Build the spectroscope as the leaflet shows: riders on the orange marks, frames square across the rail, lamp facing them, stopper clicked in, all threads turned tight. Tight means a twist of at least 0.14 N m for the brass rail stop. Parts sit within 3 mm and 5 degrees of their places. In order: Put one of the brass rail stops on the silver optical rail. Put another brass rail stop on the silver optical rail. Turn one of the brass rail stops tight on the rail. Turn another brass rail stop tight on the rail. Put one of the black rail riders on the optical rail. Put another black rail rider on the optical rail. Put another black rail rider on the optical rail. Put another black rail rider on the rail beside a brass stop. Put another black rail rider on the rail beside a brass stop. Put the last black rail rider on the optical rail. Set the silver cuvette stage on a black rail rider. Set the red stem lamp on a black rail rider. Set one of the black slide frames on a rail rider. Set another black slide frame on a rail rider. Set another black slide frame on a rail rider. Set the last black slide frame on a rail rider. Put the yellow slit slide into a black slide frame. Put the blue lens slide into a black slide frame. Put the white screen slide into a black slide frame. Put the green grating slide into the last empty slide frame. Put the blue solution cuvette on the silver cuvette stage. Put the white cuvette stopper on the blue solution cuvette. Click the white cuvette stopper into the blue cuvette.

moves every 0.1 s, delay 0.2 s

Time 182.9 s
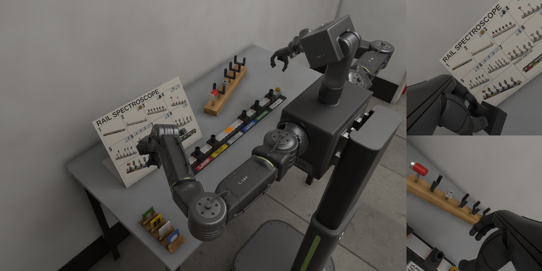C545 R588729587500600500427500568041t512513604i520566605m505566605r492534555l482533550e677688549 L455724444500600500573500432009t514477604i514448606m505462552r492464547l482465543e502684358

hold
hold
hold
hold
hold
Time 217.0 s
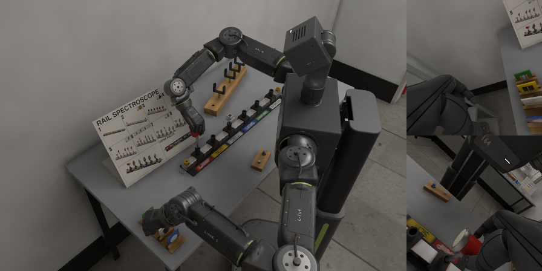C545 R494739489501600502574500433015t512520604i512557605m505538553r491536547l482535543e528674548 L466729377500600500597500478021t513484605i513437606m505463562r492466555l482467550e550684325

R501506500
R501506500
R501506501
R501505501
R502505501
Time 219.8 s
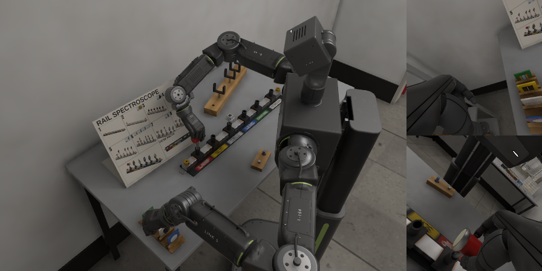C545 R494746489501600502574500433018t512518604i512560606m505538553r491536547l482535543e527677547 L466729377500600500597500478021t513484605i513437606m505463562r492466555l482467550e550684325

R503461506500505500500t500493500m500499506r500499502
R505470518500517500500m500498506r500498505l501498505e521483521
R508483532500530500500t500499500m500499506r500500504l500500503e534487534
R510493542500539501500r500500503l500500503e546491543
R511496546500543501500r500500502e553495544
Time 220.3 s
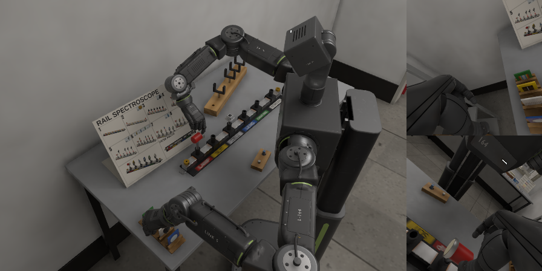C545 R495734492501600502566501425029t512510604i512568606m505536559r491534551l482533547e534670554 L466729376500600501597500478021t513484605i513437606m505463562r492466555l482467550e550684325

R511496546500544501500e555499540
R511496545499544501500r500500502l501500501e557500535
R511496545499544501500e559503531
R511497545500544500500e559511527
R511497545500544500500r500499501l500499501
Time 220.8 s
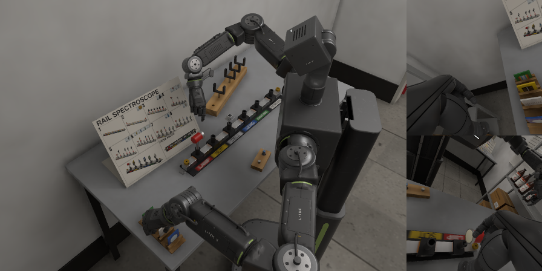C545 R499732512500600502509502400029t512511604i512568606m505536562r491534554l482534549e558669571 L467729377500600501597500478021t513484605i513437606m505463562r492466555l482467550e550684325

R510497545500544500500
R510497545500544501500
R510497545500544501500
R510497545500544501500
R510496545500544500500
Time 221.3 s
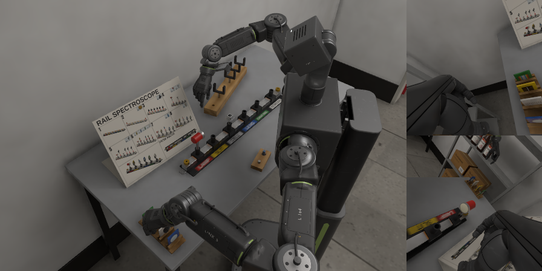C545 R503731531501600501446501416029t512511604i512568606m505536562r491534555l482533550e583676579 L467729377500600500597500478021t513484605i513437606m505463562r492466555l482467550e550684325

R511496545500544500500
R511497545500544500500
R510497545500544501500
R510497545500544500500
R510496544501543500500
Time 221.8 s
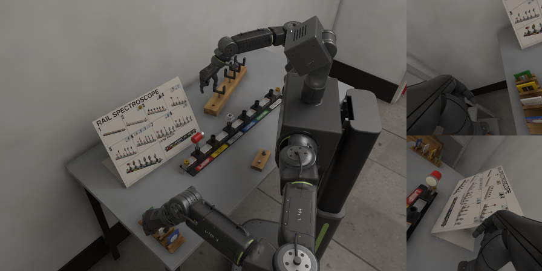C545 R507730550501600500406501466029t512511604i512568606m505536562r491534555l482533550e601686579 L467729377500600500597500478021t513484605i513437606m505463562r492466555l482467550e550684325

R509497541501540500500
R507497529501528500500
R504499515501515500500
R502499505
hold
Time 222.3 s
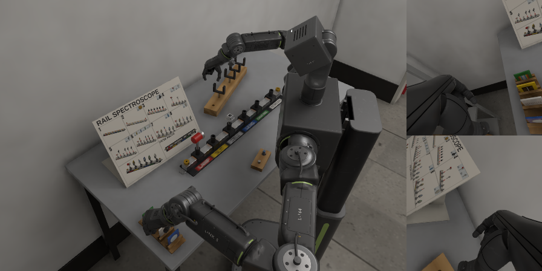C545 R510729567500600499402500520029t512511604i512568606m505536562r491534555l482533550e607689578 L467729377500600500597500478021t513484605i513437606m505463562r492466555l482467550e549684325

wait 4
R501500499
hold
hold
hold
B499498498
B496490490
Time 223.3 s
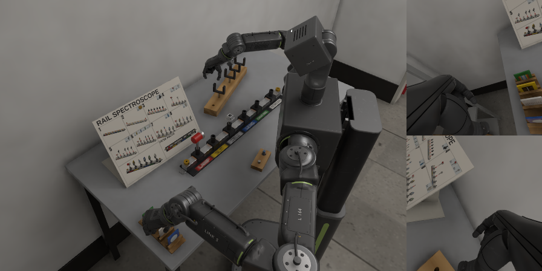C545 R510729567500600500402500522029t512511604i512568606m505536562r491534555l482533550e607689578 L467729377500600500597500478021t513484605i513437606m505463562r492466555l482467550e550684325

R501499500 B491479478
B486468466
B481459456
B477451448
B474445441
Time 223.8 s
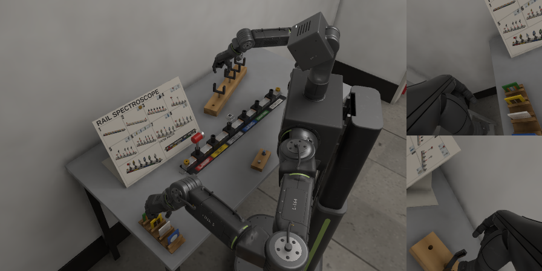C545 R529728584500600500405500531029t512511604i512568606m505536562r491534555l482533550e627689587 L468729399500600501595500469021t513484605i513437606m505463562r492466555l482467550e547684340

R502499499500500500500 B472441437
B471439434
B470439434
B471441436
B474445441
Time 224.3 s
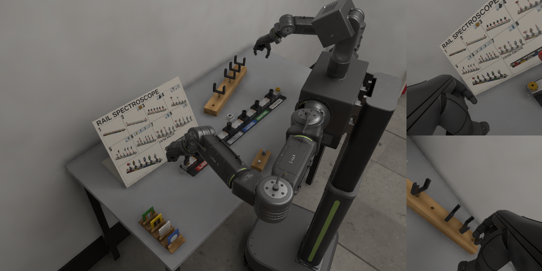C545 R584729622500600500414500552029t512511604i512568606m505536562r491534555l482533550e680689601 L483729455500600500585500448021t513484605i513437606m505463562r492466555l482467550e546684379

B477451447
B481458456
B486468466
B491479478
B495490489
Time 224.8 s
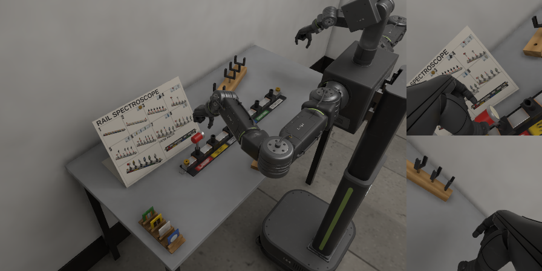C545 R634729641500600500425500566029t512511604i512568606m505536562r491534555l482533550e723689605 L505728495500600500575500434021t513484605i513437606m505463562r492466555l482467550e552684410

hold
hold
hold
hold
hold
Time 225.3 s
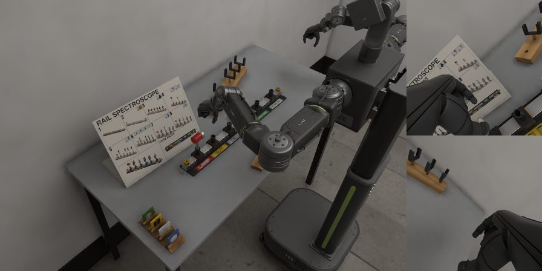C545 R638728642500600500426500567029t512511604i512568606m505536562r491534555l482533550e727689604 L506729498500600501574500432021t513484605i513437606m505463562r492466555l482467550e553684413

R502500500
hold
hold
hold
hold
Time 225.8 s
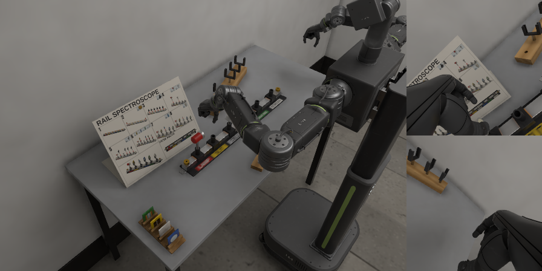C545 R638729642500600500426500567029t512511604i512568606m505536562r491534555l482533550e727689604 L506729498500600501574500432021t513484605i513437606m505463562r492466555l482467550e553684413

hold
R484503501500498500500t500495500i500504500
R465506502500497500500t500490500i500510500
R445509504500495500500t500486500i500514500
R434511505500494500500
R428512505500493501500
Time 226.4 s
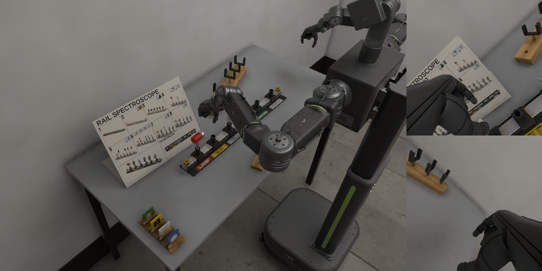C545 R631730643500600500425500566039t512504605i512575606m505536562r491534555l482533550e720683610 L507728498500600501574501432021t513484605i513437606m505463562r492466555l482467550e553684413

R427512505501492501500e428475528
R427512504501492501500e426480522
R427511505501493501500e424486516
R427512505501493501500e425493510
R426512505501493501500
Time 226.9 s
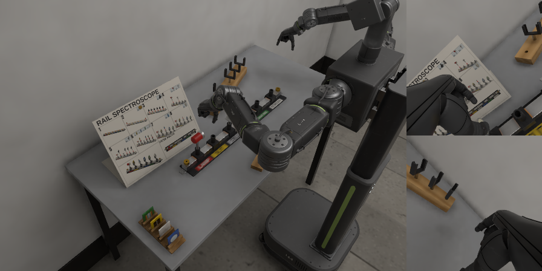C545 R601735645501600499418501558051t512496604i512583606m505536562r491534555l482533550e690673622 L506729498500600500574500432021t513484605i513437606m505463562r492466555l482467550e553684412

R426512505501493501500
R427512505500493502500
R429513505501493502500
R434514505501494502500
R446517504501495501500
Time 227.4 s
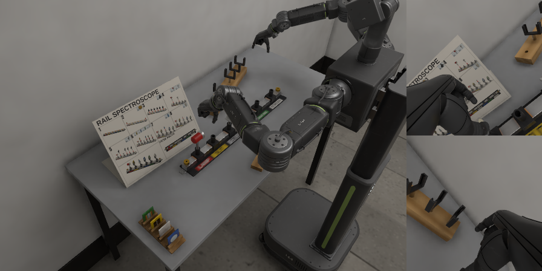C545 R570741648501600499413502549051t512496604i512583606m505536562r491534555l482533550e658677621 L506729498500600500574500432021t513484605i513437606m505463562r492466555l482467550e553684412

R461518503501496501500
R478514502
R491508501
hold
hold
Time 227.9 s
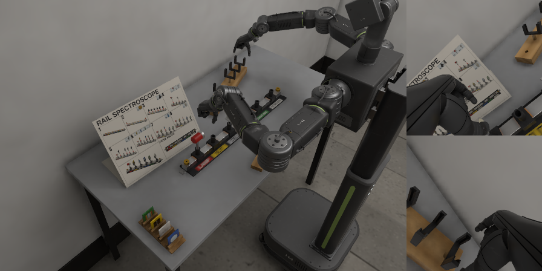C545 R550748649501600500410501543051t512496604i512583606m505536562r491534555l482533550e640686615 L506729498500600501574500432021t513484605i513437606m505463562r492466555l482467550e553684412

hold
hold
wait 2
R503498500
hold
hold
